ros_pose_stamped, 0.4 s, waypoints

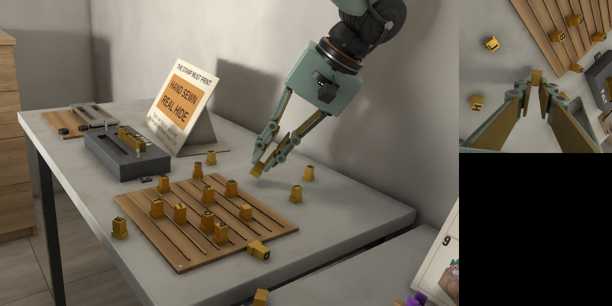R 980 90 54, -25 41 -88, -64 61 47, 15. Camera 450 -512 369, 55 75 -36, 82 -57 6
pose: {position: {x: 0.9802, y: 0.0897, z: 0.0538}, orientation: {x: 0.367, y: -0.897, z: -0.243, w: 0.041}}
gripper: {position: 0.0151}

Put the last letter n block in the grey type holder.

pose: {position: {x: 0.9966, y: 0.0991, z: 0.0552}, orientation: {x: 0.415, y: -0.802, z: -0.385, w: -0.190}}
gripper: {position: 0.0003}
